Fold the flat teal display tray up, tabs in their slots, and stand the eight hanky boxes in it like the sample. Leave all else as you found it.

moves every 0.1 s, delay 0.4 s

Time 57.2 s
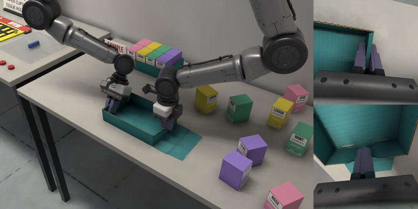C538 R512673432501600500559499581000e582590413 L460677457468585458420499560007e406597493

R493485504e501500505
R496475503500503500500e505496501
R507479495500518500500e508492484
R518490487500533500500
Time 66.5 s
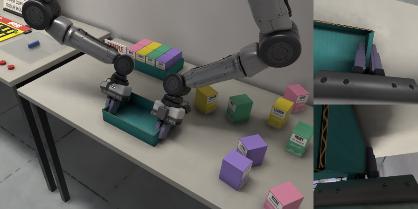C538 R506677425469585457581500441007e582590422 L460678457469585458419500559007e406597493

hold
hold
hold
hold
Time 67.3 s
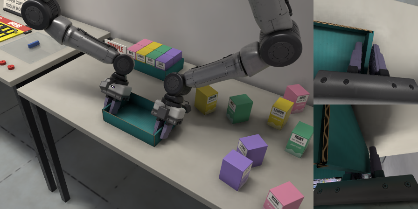C538 R506677425469585458581500441018e583590423 L460677457469585458419500559018e406597493

R518459497525480488540 L473463513514500489540
R524464499523476490540 L464471521512500491540
R527469496519475492540e518482481 L459476523510500493540
R533480482511479495540e521473464 L457478524509500494540
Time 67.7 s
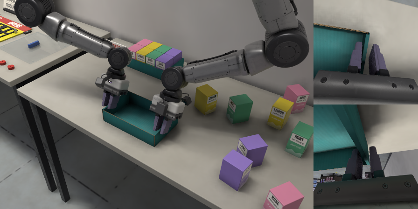C538 R506669424477592468582500442018e585588417 L459669457477592469419500559018e398594493

R540491466504485498540e525463454 L458478524508500494540
R546498457501488499533e524456451 L458479523508500494540
R547501457500488500500e520453453 L461480522508500495540
R546502457500487500500e516452459 L475487514505500497533
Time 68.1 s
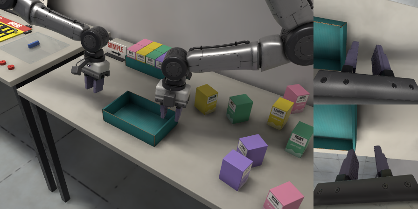C538 R515653422498600497596501472038e593581409 L445655465490599486419500559034e379581499

R547502457500487500500e514454469
R547502455500488500500e510456472
R547502456500488500500e506459475
R545502457500488500500
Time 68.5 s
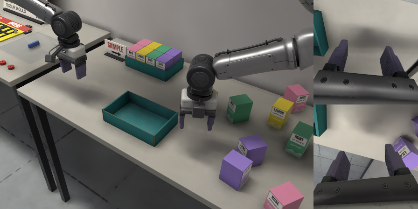C538 R534650406500600500600500492074e602563389 L427646475499600498419500559070e364562510

R546503458500488500500
R546502457500488500500
R546502457500488500500
R546502457500488499500
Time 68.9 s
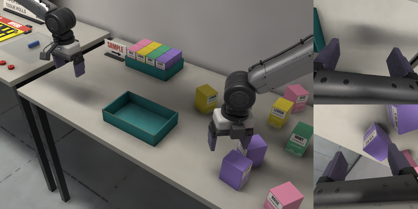C538 R553651387500600500599500511080e607544376 L425645476500600499419500559094e362560512

R543502460500489499500
R526501474499493500500
R509500491
R500501501
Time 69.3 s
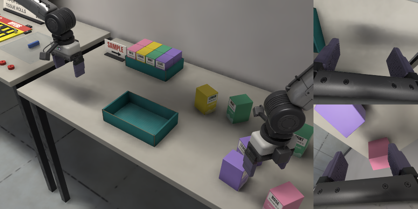C538 R573652368499600500596500529080e607532370 L425645476500600499419500559094e362560512

hold
hold
hold
R499501501
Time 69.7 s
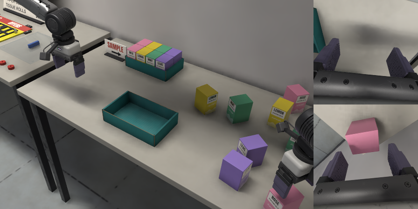C538 R585652356500600500592501540080e607528368 L425645476500600499419500559094e362560512

R499501502 L500500501
R499500501
hold
hold
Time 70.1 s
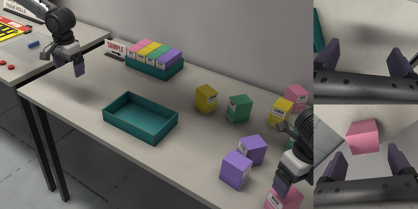C538 R585653356500600500592500539080e607528368 L425645476500600500419500559094e362560512

R500500500
R499506501501500500497
R498516501
R498522501500500500500
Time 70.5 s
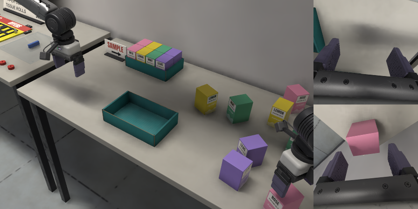C538 R585653357500600500592500539080e607529368 L425645477500600500419500559094e362560512

R499520501e499521508
R500514500
R501508500500500500497
R499504499
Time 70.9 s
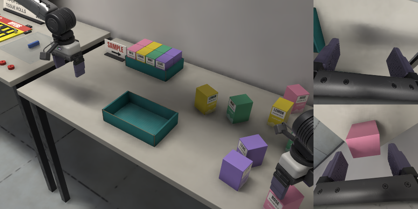C538 R584656357500600500592500539080e606532369 L425645477500600499419500559094e362560512

R500502499500500500497
hold
R500500500500500500497
hold
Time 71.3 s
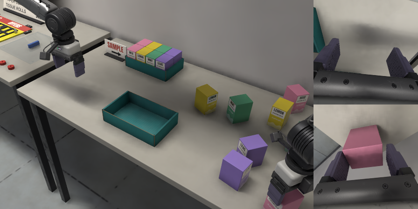C538 R584662357500600500592500539074e606539371 L425645477500600500419500559094e362560512

R500500500500500500497
hold
R500499500500500500497
hold
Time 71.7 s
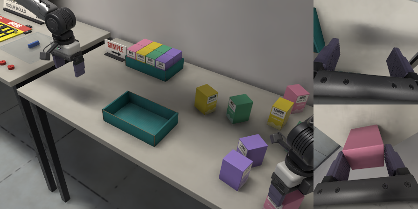C538 R584663357500600500592500539068e606539371 L425645477500600499419500559094e362560512

hold
R500496500
R500487500
R501473500
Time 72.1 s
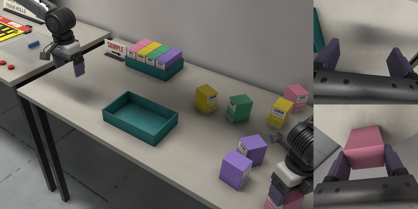C538 R584663357500600500592500539065e606539371 L425645477500600500419500559094e362560512

R501458500
R500449500
R498447502
R488456512500498500500
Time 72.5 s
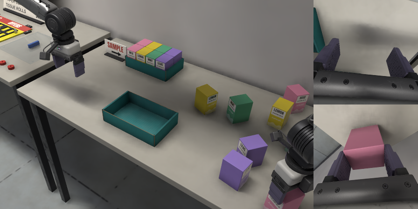C538 R584660357500600500592500539065e606537371 L425645477500600500419500559094e362560512

R474470526500496500500 L500500500
R463485538501494500500 L500500501501500500500
R458495542501493500500
R456499543500493500500
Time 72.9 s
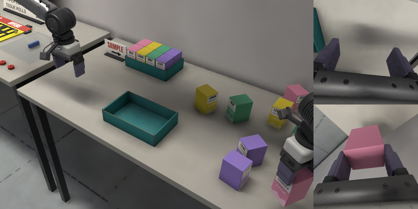C538 R584640357500600500592500539065e607516365 L425645477500600499419500559094e362560512

R456500544500493500500
R456501544500493500500
R457501543500493501500
R457500543500493501500e497552518
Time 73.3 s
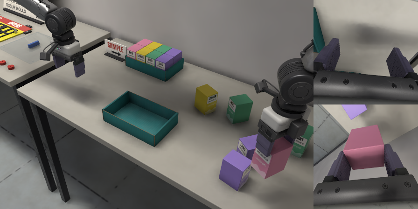C538 R570631371500600500589500546065e607513365 L425645477500600500419500559094e362560512

R457500543501493500500e495557524
R457500544501493500500
R457500543500493500500
R457500543500493500500
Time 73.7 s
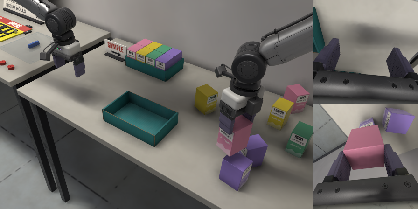C538 R551632391500600500583500555065e607530369 L425645477500600500419500559094e362560512

R457500543500493500500e474561539
R456500543500493500500e469558544
R457501544500493500500e464553545
R457500543500493500500e461547545
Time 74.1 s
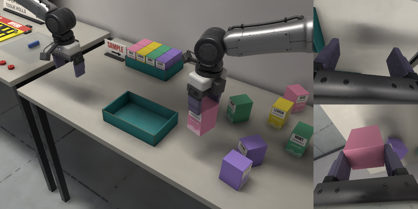C538 R533631410500600500577500564065e603555380 L425645477500600500419500559094e362560512

R457500543500493500500e458541546
R457500543500494500500e456534547
R457501544501493500500
R459503541501494500500
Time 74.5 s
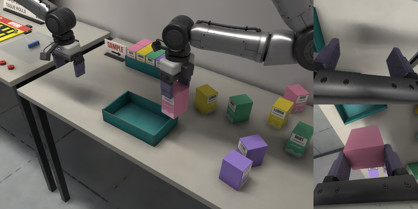C538 R514632429500600500569500572065e590580398 L425645477500600500419500559094e362560512

R462506538500496501500
R466509534
R469511531500499500500
R477509523
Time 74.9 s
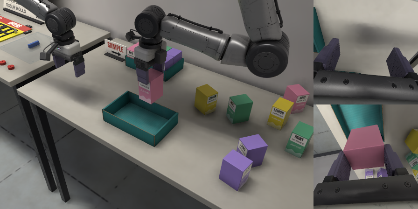C538 R496632448500600500562500579065e572596418 L425645477500600500419500559094e362560512

R489504510
hold
R501500499
hold
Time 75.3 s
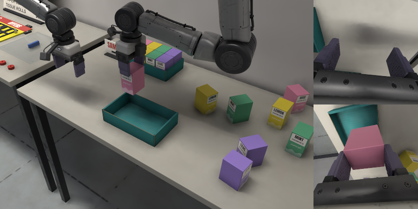C538 R481636463500600500558500581065e556601432 L425645477500600500419500559094e362560512

R500507500e502499502 L499500500
R500519500
R500529501
R499533501
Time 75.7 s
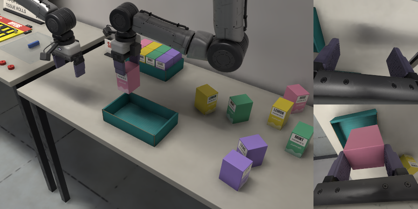C538 R478637466500600500558500581065e553601434 L426645477500600500419500559094e362560512

R499533502
R499531504
R499526504
R500521504
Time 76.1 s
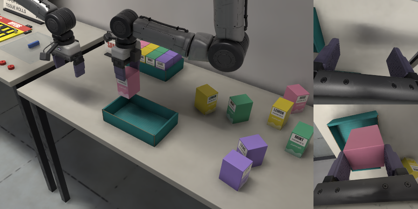C538 R478642466500600500558500581065e553601434 L425645477500600500419500559094e362560512

R500515503
R500509501
R500505500500500500515
hold
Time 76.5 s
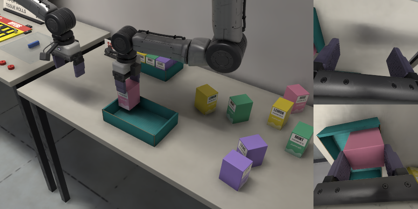C538 R478657467500600500558500581065e551601433 L425645477500600500419500559094e362560512

hold
hold
hold
hold
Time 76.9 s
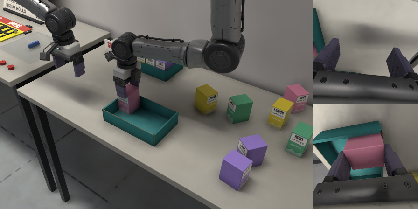C538 R478662468500600500558500581065e550602433 L425645477500600500419500559094e362560512

hold
hold
hold
hold
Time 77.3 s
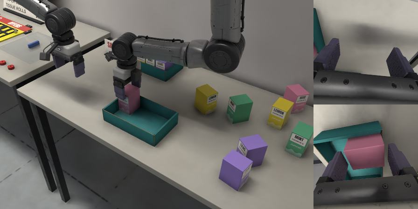C538 R478662468500600500558500581080e550602433 L425645477500600500419500559094e362560512

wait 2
R500490500
R503479500500499500500e508498504
R515472500500494500500
R530472501500487500500
R545483501500480500500
R555496501500475500500
R560502501500473500500
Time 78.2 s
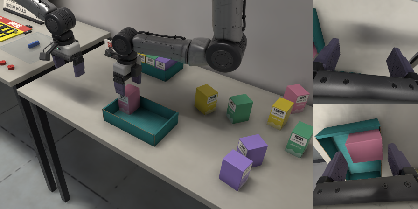C538 R479656468500600500557500582080e552601434 L425645477500600500419500559094e362560512

R561503502500472500500
R560503502500472500500e553466506
R560503502500473499500e548463505
R560503502500473500500
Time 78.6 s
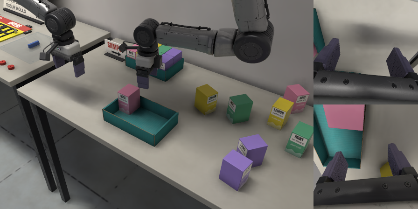C538 R499650468500600500529500596080e571595437 L425645477500600500419500559094e362560512

R560503502500473500500
R560503502500473500500
R555502502500475500500
R534501501500484500500
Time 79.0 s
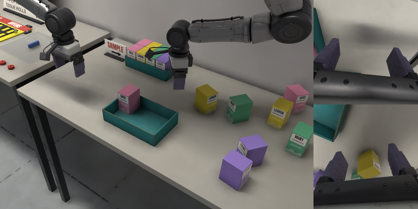C538 R525652469500600501487499599080e593581438 L425645477500600500419500559094e362560512

R511500500
hold
hold
hold
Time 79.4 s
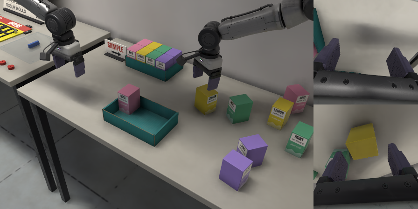C538 R549653469500600501452499588080e609564436 L425645477500600500419500559094e362560512

hold
R501511500500499500497
R503521500500498500500
R502522499
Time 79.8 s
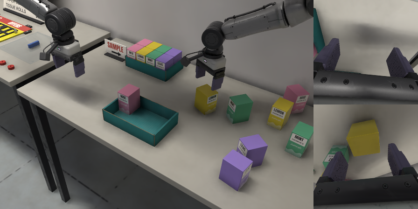C538 R550653469499600500450499587080e610562436 L425645477500600500419500559094e362560512

R501517499
R500511500
R500506500500500499497
hold
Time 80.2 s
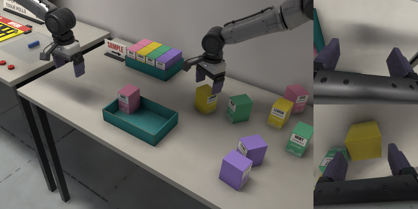C538 R551658469499600500449500586080e609564436 L425645477500600500419500559094e362560512

R500501500500500500497
hold
R500500500500500500497
hold
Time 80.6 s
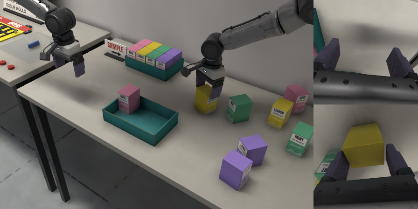C538 R551663469500600500448500586074e607566437 L425645477500600500419500559094e362560512

R500500500500500500497
hold
R500500500500500500497
hold
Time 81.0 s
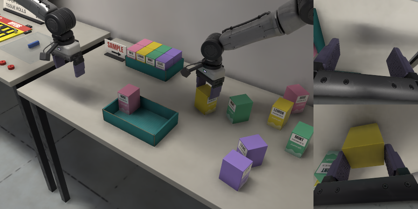C538 R551663469500600500448500586068e607567437 L425645477500600500419500559094e362560512

R500498500
R500491500
R501481500
R501467500
R500455500
R499450500e516476499
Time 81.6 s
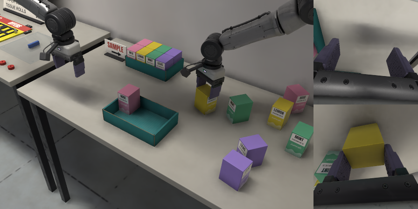C538 R551662469500600500448500586065e607566437 L425645477500600500419500559094e362560512

R496452499500502500500
R483462497499511500500
R469474494499523500500
R455487492500532500500
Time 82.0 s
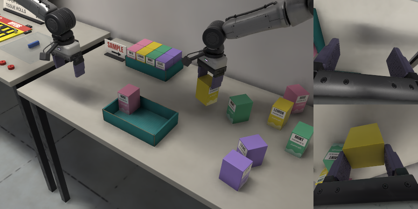C538 R551649469500600500448500586065e612560435 L425645477500600500419500559094e362560512

R448496491500537500500
R445500490500539501500
R445500490500540500500
R446501489500540500500
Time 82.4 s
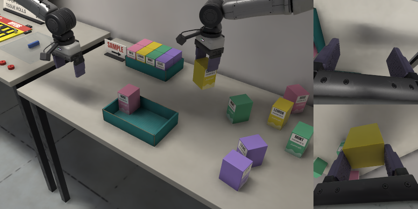C538 R544632468500600500464500593065e613558435 L425645477500600500419500559094e362560512

R446503490500538500500e448541491
R451505491500527500500
R455507492500515500500
R459509492500506500500
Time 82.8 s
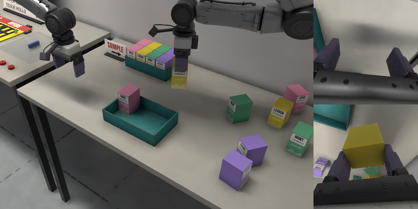C538 R521631464500600500520500598065e597579434 L425645477500600500419500559094e362560512

R463510493
R478507496
R493502498
hold
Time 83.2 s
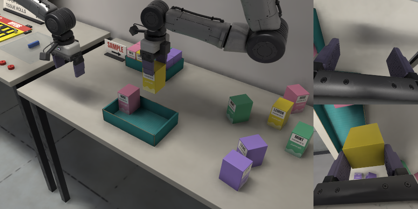C538 R499634460500600500558500582065e576593432 L425645477500600500419500559094e362560512

hold
R501513500
R502527499
R502533499
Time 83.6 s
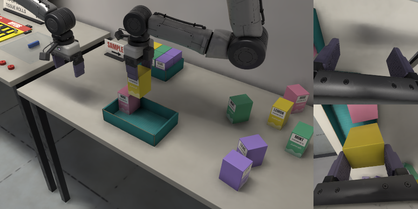C538 R489636458500600500559500581065e566598432 L425645477500600500419500559094e362560512

R500533501
R500532503e498501502
R499529504
R500524505
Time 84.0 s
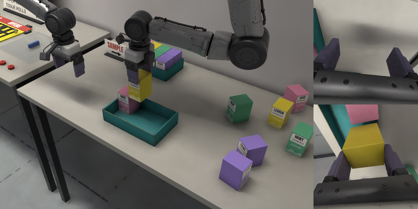C538 R490642458500600500559500581065e567597431 L425645477500600500419500559094e362560512

R499518504
R500512502
R500507500500500500515
hold
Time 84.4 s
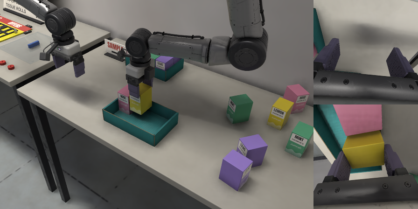C538 R490656459500600500559500581065e565598431 L425645477500600500419500559094e362560512

hold
R500500500
hold
hold
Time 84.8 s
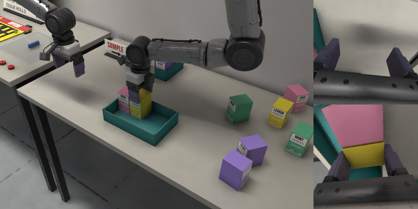C538 R490662460500600500559500581065e564598431 L425645477500600500419500559094e362560512

hold
hold
R500490500
R502480500500501500500
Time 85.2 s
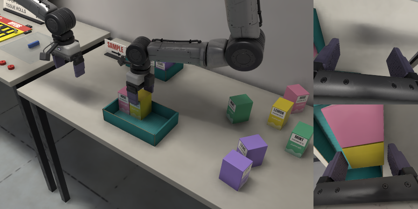C538 R490662460500600500559500581080e564599431 L425645477500600500419500559094e362560512

R515473500500504500500
R532472499500507500500
R549482498500510500500e542481484
R558495497500512500500e547476479
R562501498500513500500
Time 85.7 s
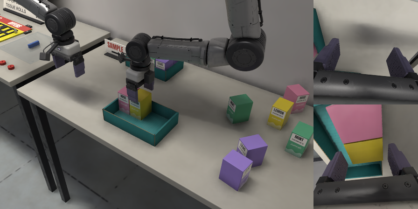C538 R490658460500600500559500581080e565598431 L425645477500600500419500559094e362560512

R563502497500513500500
R563502497500513500500
R563503497500513500500
R562503498500513500500
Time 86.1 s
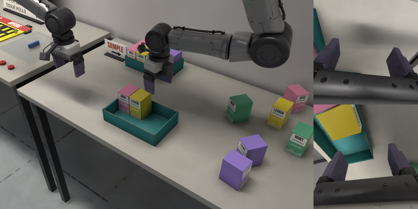C538 R508650459500600500570500572080e581591424 L425645477500600500419500559094e362560512

R562502498500513499500e527467480
R562502497500513499500e524467482
R563502498500513500500
R562502497500513500500
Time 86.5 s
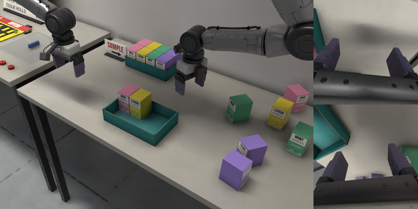C538 R535651457500600500582501557080e597578411 L425645477500600500419500559094e362560512

R558502498500513500500
R536501499500508500500
R512500500
R499501500
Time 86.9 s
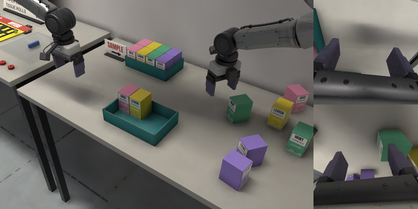C538 R562652456500600500592500539080e608563402 L425645477500600500419500559094e362560512

hold
hold
hold
hold
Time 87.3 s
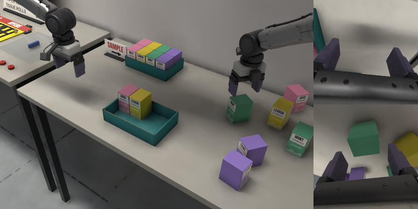C538 R579652455499600500596501528080e611557399 L425645477500600500419500559094e362560512

R499500499
R499500499
hold
hold
R500511499500500500497
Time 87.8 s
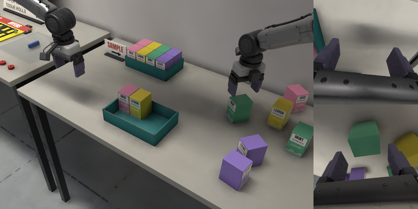C538 R578653455500600500596500528080e611557399 L425645477500600500419500559094e362560512

R500521498
R500522498
R501517499
R501511500500500500497
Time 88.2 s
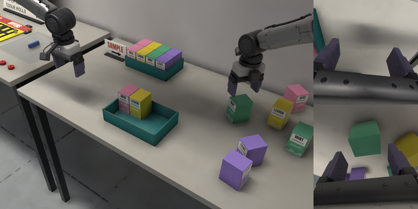C538 R578653455500600500596500528080e611557398 L425645477500600500419500559094e362560512

R500506500
R500503500500500500497
hold
R499500500501500500497
